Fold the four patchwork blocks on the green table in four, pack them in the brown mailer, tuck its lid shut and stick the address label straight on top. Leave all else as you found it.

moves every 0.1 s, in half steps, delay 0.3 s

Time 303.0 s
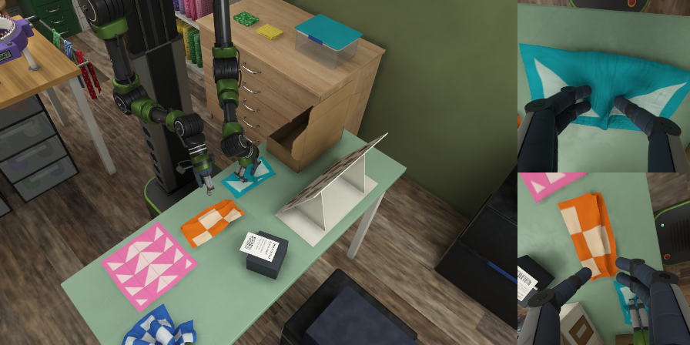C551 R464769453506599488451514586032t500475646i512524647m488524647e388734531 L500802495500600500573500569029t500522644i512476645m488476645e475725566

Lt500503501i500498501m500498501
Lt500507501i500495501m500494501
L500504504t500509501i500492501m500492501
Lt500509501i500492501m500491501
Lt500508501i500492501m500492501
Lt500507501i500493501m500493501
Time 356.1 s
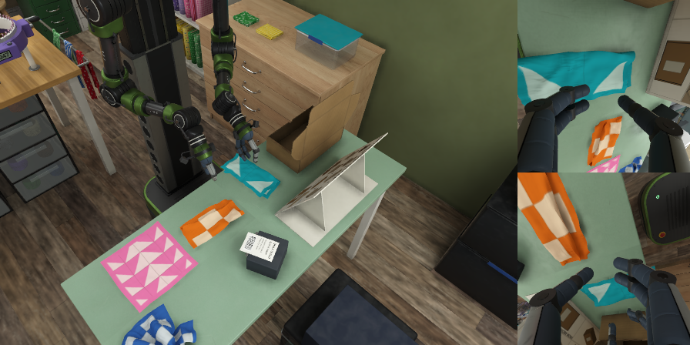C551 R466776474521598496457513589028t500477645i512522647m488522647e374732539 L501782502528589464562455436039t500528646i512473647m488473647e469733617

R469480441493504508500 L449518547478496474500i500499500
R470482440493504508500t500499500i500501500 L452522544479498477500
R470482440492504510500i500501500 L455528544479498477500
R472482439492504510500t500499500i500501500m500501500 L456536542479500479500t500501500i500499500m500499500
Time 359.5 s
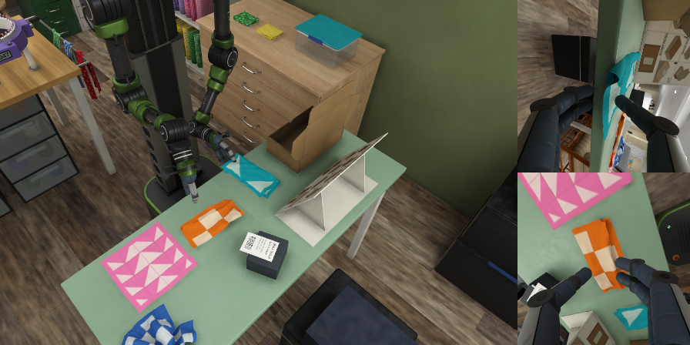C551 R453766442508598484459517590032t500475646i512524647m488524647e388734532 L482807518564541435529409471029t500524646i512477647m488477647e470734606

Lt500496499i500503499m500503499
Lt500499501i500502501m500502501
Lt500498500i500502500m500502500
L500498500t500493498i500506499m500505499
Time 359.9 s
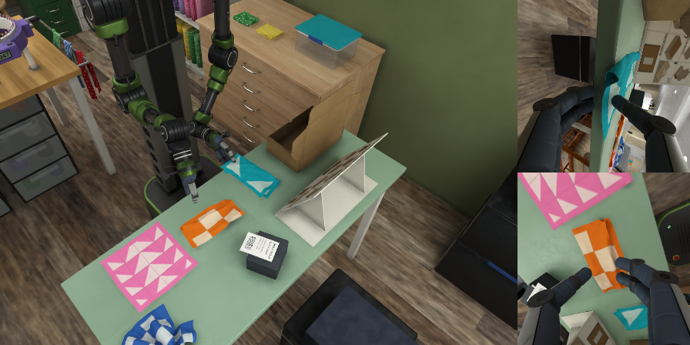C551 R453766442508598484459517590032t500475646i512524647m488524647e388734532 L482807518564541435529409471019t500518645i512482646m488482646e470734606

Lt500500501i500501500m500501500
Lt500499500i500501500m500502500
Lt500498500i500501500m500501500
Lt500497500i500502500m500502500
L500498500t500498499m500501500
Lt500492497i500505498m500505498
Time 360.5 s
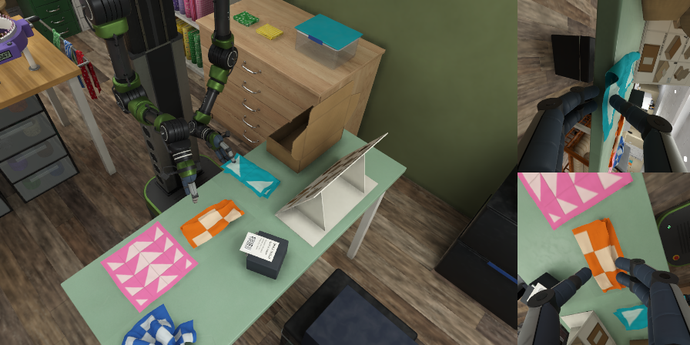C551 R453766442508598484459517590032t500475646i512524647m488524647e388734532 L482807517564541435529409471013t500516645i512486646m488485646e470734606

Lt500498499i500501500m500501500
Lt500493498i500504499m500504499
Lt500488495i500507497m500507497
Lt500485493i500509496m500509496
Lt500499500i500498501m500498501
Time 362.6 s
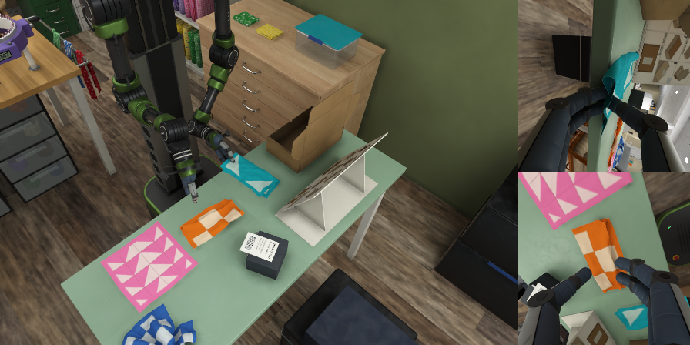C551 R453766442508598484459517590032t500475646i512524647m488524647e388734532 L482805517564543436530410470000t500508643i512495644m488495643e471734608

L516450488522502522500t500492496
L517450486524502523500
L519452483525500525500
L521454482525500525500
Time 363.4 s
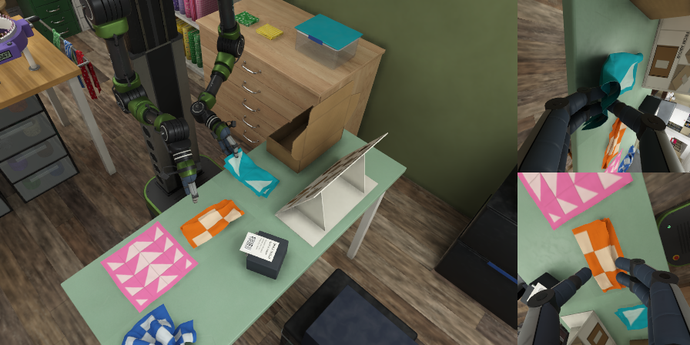C551 R453766442508598484459517590032t500475646i512524647m488524647e388734532 L486793514551570449549428451000t500506642i512494645m488494644e477732625

L526472478525500525500
L526474478525500525500
L527476476525500525500i500508496
L527478476527500526500
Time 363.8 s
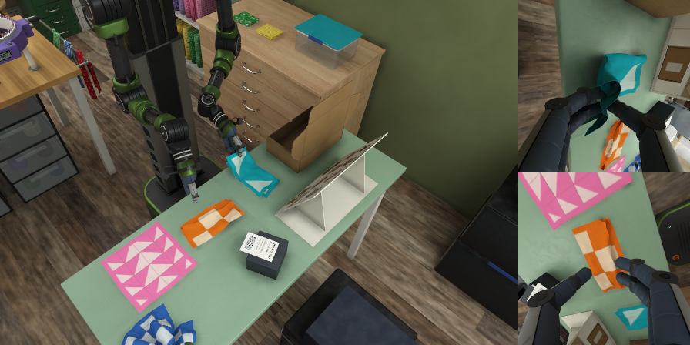C551 R453766442508598484459517590032t500475646i512524647m488524647e388734532 L490787511540583460558444441000t500506642i512494645m488494644e474732626

L528480474527500526500
L528482474527500526500
L529484473527502526500
L529486473527502526500
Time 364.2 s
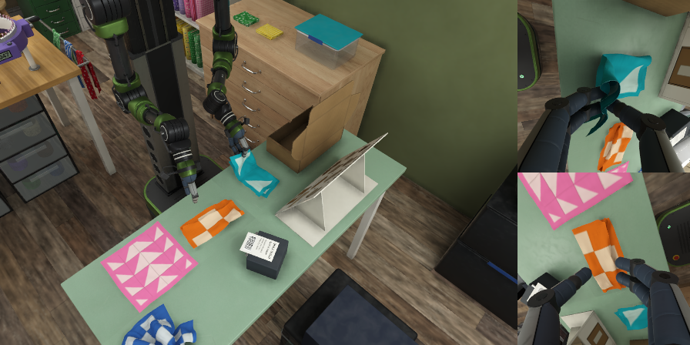C551 R453766442508598484459517590032t500475646i512524647m488524647e388734532 L495784507527592473565461435000t500506642i512494645m488494644e470733620

L528488474525502525500t500491496
L527490476522500522500
L522494480520500518500
L518496485515500515500i500508497m500507498
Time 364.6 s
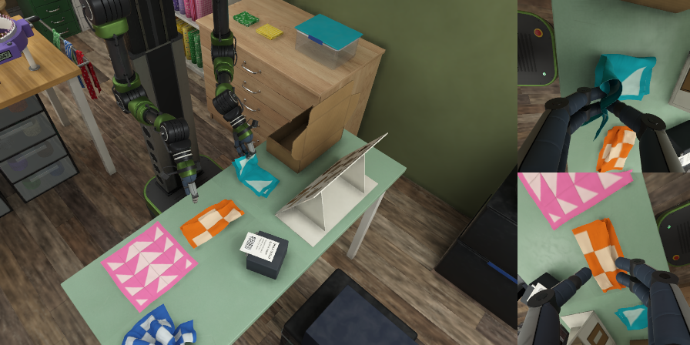C551 R453766442508598484459517590032t500475646i512524647m488524647e388734532 L499782503513598487569481431000t500506642i512494645m488494644e469734608

L512498491
L506498497504500505500m500507497
L502498501i500509496
Lm500507497
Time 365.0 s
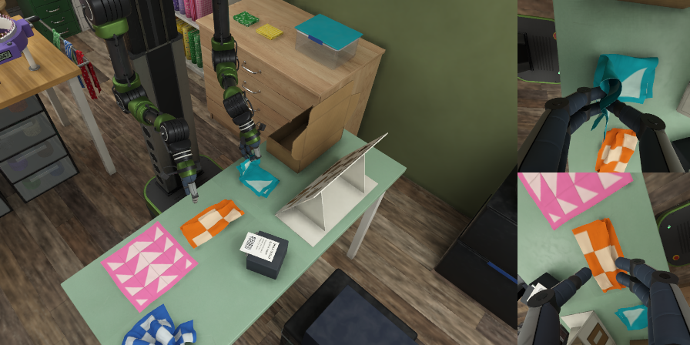C551 R453766442508598484459517590032t500475646i512524647m488524647e388734532 L503781500502600498570497429000t500506642i512494645m488494644e471734597

hold
hold
hold
hold
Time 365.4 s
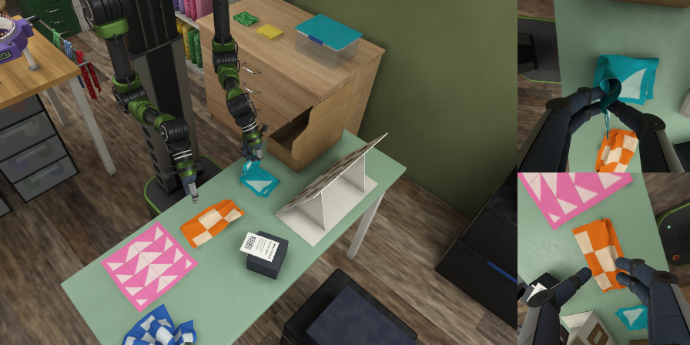C551 R453766442508598484459517590032t500475646i512524647m488524647e388734532 L503781499500600500570500429000t500506643i512494645m488495644e472734595

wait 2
L505502496503500504500
L511506492506500506500
L520510484509500509500
L527514481512500511500
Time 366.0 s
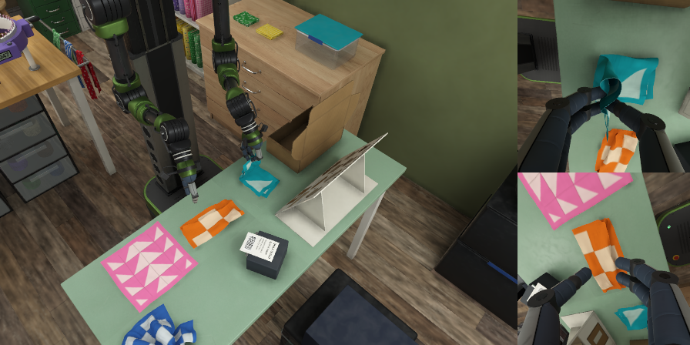C551 R453766442508598484459517590032t500475646i512524647m488524647e388734532 L503781499500600500570500429000t500506643i512494645m488495644e472734595

L529518477513500514500
L529520477515500515500
L529520477515500515500
L529520477516500513500
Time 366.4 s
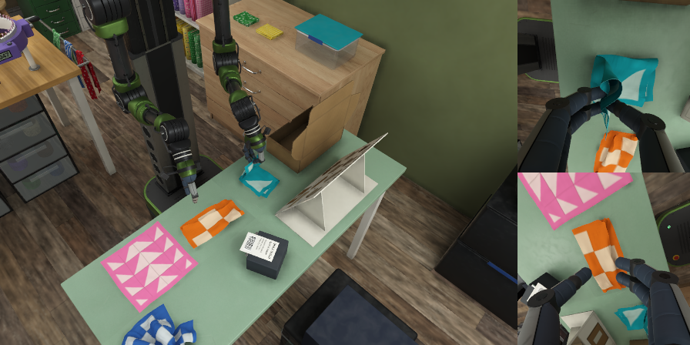C551 R453766442508598484459517590032t500475646i512524647m488524647e388734532 L506782497495600504570506429000t500506643i512494645m488495644e474733590

L529522477514500512500
L528524479514500512500
L528526479513500514500
L525526480513500514500
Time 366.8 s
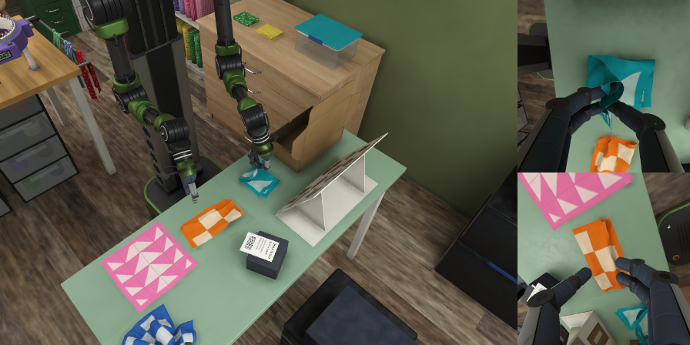C551 R453766442508598484459517590032t500475646i512524647m488524647e388734532 L510786493487598512569518430000t500506643i512494645m488495644e478730581

L525526480513500514500
L524528481513500514500
L522530480513500514500
L522530480514500512500
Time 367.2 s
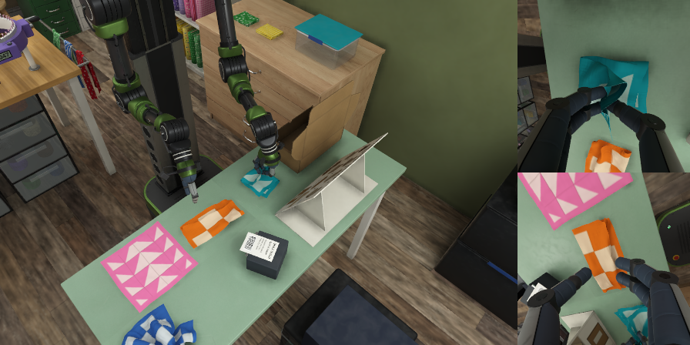C551 R453766442508598484459517590032t500475646i512524647m488524647e388734532 L515790490480596520568528432000t500506643i512494645m488495644e483727571

L521530482512500511500
L519528483510500510500
L516524488509500509500
L511518492508500507500
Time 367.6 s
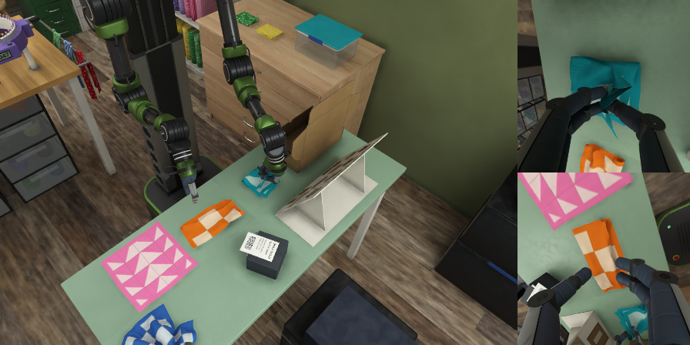C551 R453766442508598484459517590032t500475646i512524647m488524647e388734532 L518795486473592527565539434000t500506643i512494645m488495644e489721561

L506510497504500505500
hold
hold
hold
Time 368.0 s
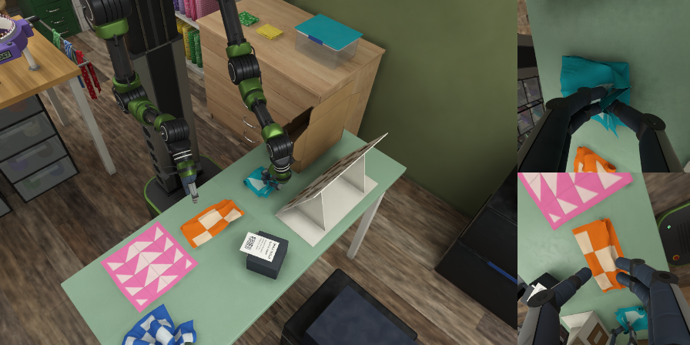C551 R453766442508598484459517590032t500475646i512524647m488524647e388734532 L521799484468589533562546437000t500506643i512494645m488495644e494713551

hold
L503498499498500499500
L506500497497500496500
L509500496496500495500
L507500495496500495500
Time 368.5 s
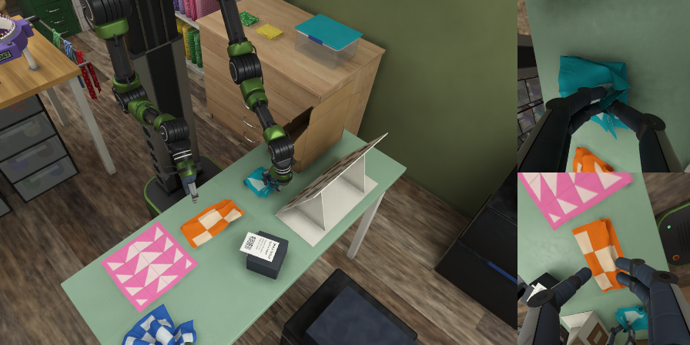C551 R453766442508598484459517590032t500475646i512524647m488524647e388734532 L521800484467588533562547437000t500506643i512494645m488495644e495711550

L505500498
L503500499
hold
hold
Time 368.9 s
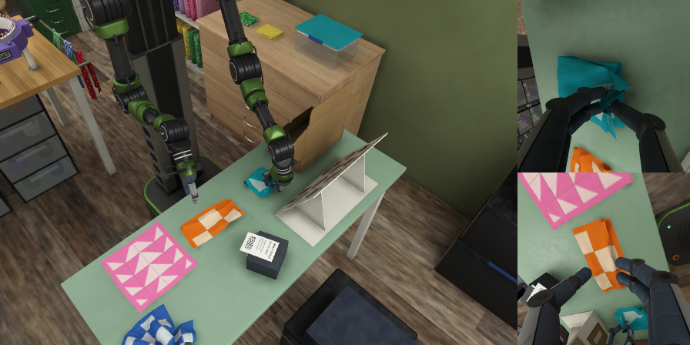C551 R453766442508598484459517590032t500475646i512524647m488524647e388734532 L523800483468589532563545437000t500506643i512494645m488495644e495711550

hold
L499496502497500498500
L499496502496500495500t500495498i500505498m500503499
L499496502490500492500t500503501i500497500m500496501
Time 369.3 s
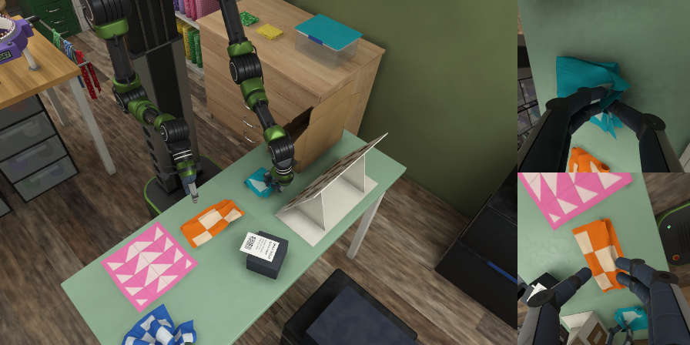C551 R453766442508598484459517590032t500475646i512524647m488524647e388734532 L523801482469590532563544436000t500506643i512494645m488495644e495711549

L502496501490500490500t500509503i500492502m500491502
L505496498488500489500t500512503i500489502m500488502
L507496495487500486500t500508502i500492501m500493501
L508498493486500488500t500507500i500493500m500493500
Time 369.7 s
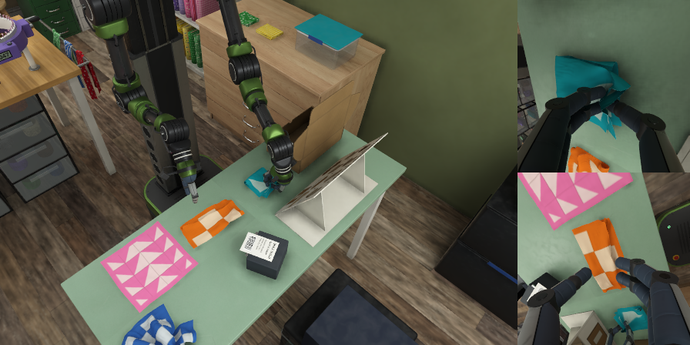C551 R453766442508598484459517590032t500475646i512524647m488524647e388734532 L523800482471591529564541435000t500507643i512493645m488493645e494713551

L509498491487500486500t500504500i500496500m500496500
L513496489484500484500t500504500i500496500m500496500
L516498484482500483500t500503500i500496500m500496500
L520498481480500482500
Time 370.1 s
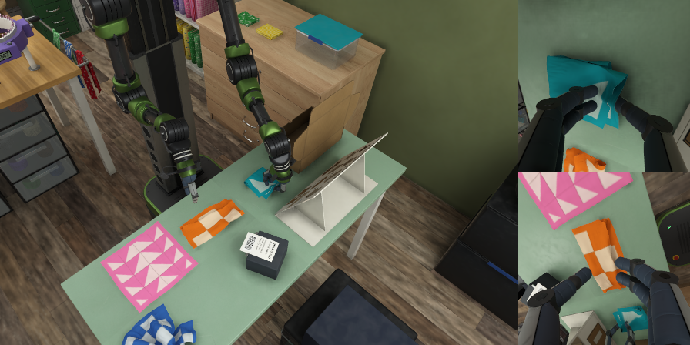C551 R453766442508598484459517590032t500475646i512524647m488524647e388734532 L525800481478595522567532433018t500518645i512483646m488483646e492717556

L521498479478500481500t500502500i500497500
L516498484481500480500
L510494490482500483500t500502500m500499500
L503488495485500485500
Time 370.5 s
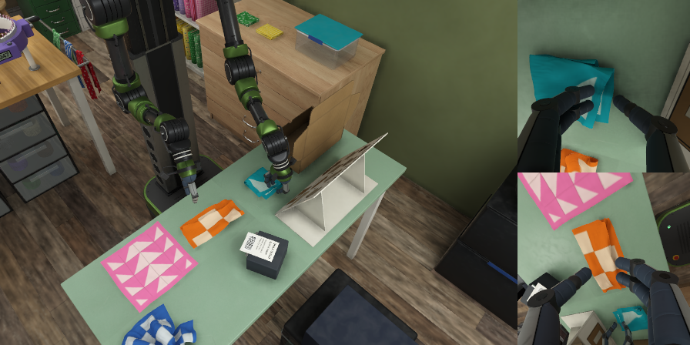C551 R453766442508598484459517590032t500475646i512524647m488524647e388734532 L527800478486598513569519430026t500522645i512479646m488479646e490720559

L498476499488500489500i500499500m500499500
L492466502490500490500m500499500
L491456504491500491500t500501500i500499500m500499500
L488452505490500492500m500499500
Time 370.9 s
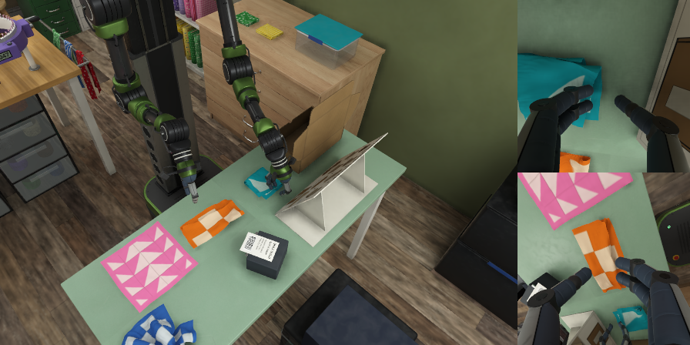C551 R453766442508598484459517590032t500475646i512524647m488524647e388734532 L529799475496600504570506429029t500524645i512478647m488478646e487722563

L490450506490500492500t500501500i500499500m500499500
L489454508492500493500m500499500
L489456508493500492500
L487462511
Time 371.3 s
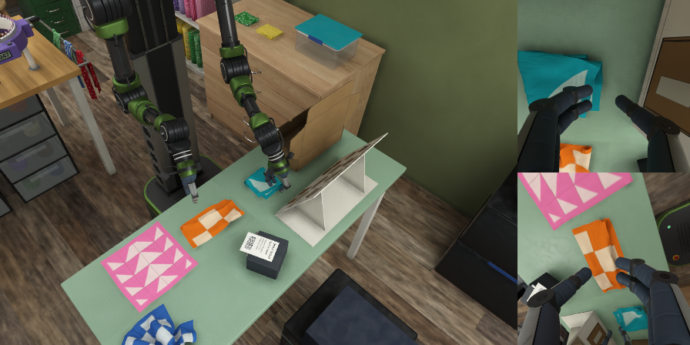C551 R453766442508598484459517590032t500475646i512524647m488524647e388734532 L528793476501600499570499429031t500525645i512477647m488477646e484725568

L486466513
L483472514498500499500
L481474517
L479474518498500499500
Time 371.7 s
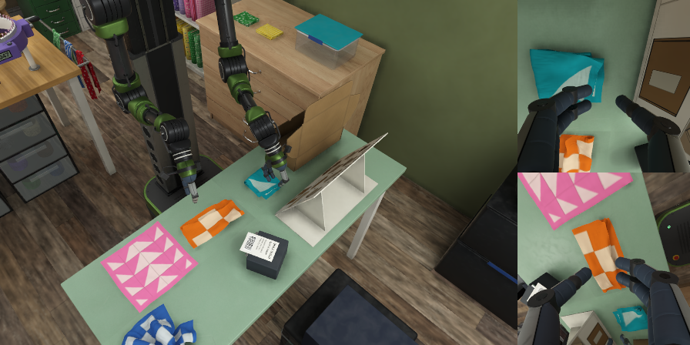C551 R453766442508598484459517590032t500475646i512524647m488524647e388734532 L527786476504600495570494429032t500525645i512476647m488476647e482727572

L477476521
L473476524
L472478526
L470480529
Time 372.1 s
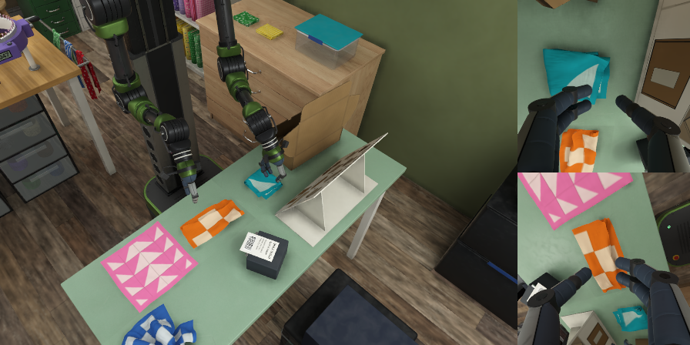C551 R453766442508598484459517590032t500475646i512524647m488524647e388734532 L524782479505600495570493429032t500525645i512476647m488476647e480729576

L470482529498500499500
L469484531
L470486529
L474490527
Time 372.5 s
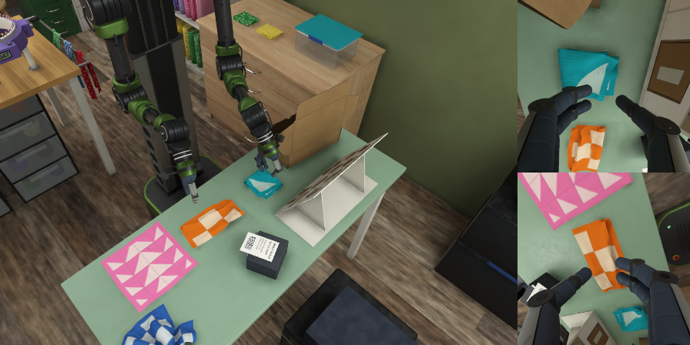C551 R453766442508598484459517590032t500475646i512524647m488524647e388734532 L519778482505600494570492429032t500525645i512476647m488476647e478730580

L478492522
hold
hold
hold
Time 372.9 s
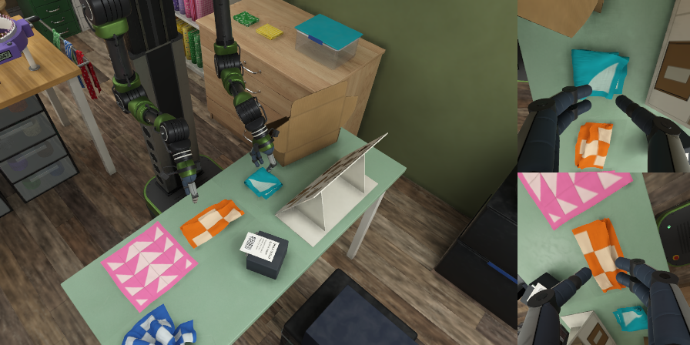C551 R453766442508598484459517590032t500475646i512524647m488524647e388734532 L515777487506600494570492429032t500525645i512476647m488476647e476732585

hold
L483498481
L465496464
L451496468497500496500
L443496491494500494500
